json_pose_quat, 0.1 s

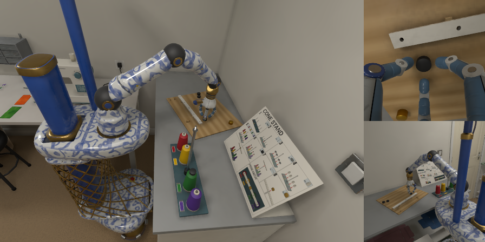R 580 187 889, -1 2 -100, 36 93 1, 39, tips 0 -27 147, 24 14 147, -24 14 147. Base. Camera 274 -671 1603, 13 74 -66, 99 -10 9
{"arm": {"position": [0.580, 0.187, 0.889], "rotation": [0.006, -0.184, -0.983, -0.007], "gripper": 0.039, "thumb": [0.000, -0.027, 0.147], "index": [0.024, 0.014, 0.147], "middle": [-0.024, 0.014, 0.147]}, "base": [0.000, 0.000, 0.000]}

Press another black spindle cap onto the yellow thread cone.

{"arm": {"position": [0.580, 0.186, 0.877], "rotation": [0.003, -0.184, -0.983, -0.004], "index": [0.023, 0.014, 0.146]}}
